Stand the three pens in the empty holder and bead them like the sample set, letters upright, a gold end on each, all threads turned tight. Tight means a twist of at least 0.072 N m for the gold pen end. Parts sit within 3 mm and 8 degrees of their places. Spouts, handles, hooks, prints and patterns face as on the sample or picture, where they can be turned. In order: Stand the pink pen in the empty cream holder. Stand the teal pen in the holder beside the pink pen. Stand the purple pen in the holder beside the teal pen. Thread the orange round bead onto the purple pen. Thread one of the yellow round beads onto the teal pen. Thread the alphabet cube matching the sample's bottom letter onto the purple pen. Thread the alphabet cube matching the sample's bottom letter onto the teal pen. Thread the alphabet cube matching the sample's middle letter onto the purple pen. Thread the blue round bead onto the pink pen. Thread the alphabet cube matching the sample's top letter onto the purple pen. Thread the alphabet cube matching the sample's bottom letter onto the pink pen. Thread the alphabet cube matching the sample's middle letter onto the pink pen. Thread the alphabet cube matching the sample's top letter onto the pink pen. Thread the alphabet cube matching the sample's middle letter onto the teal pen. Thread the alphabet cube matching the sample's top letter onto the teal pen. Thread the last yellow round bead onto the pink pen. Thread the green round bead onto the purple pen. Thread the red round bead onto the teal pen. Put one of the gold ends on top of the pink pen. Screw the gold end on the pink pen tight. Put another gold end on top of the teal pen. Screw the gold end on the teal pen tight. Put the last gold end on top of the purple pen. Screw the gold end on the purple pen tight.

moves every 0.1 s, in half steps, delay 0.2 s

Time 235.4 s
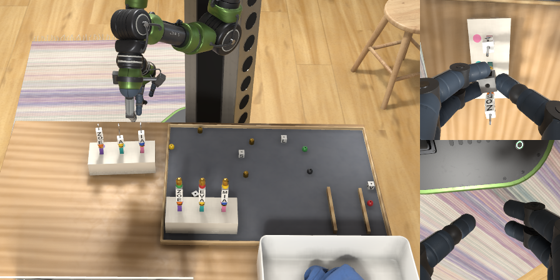C547 R448899686499600500438500421027t500477645i512522647m488522647e446763698 L458772533500600500495500400007t500513645i512492645m488487647e513760603

hold
L504504501
L508506502500502500500
L510508502
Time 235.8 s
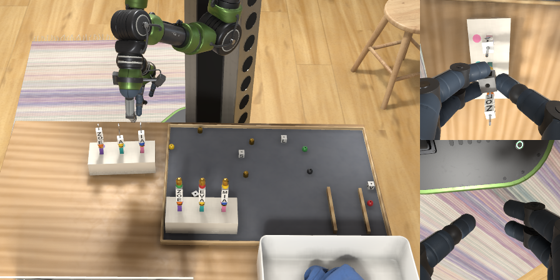C547 R448899686499600500438500421027t500477645i512522647m488522647e446763698 L458772533500600500495500400007t500513645i512492645m488487647e513760603

L511508504502504500500
L509508504
L509508504
L510508502500502500500
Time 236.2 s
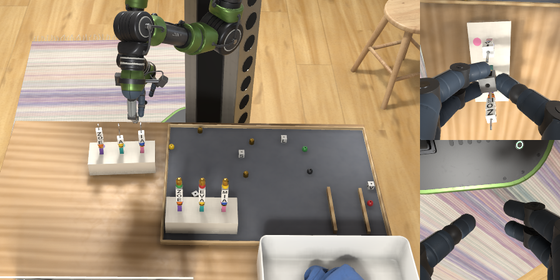C547 R448899686499600500438500421027t500477645i512522647m488522647e446763698 L460773533500600500494500400007t500513645i512492645m488487647e514761604

L512508502
L510508502502502500500
L510510502502502500500
L506510501
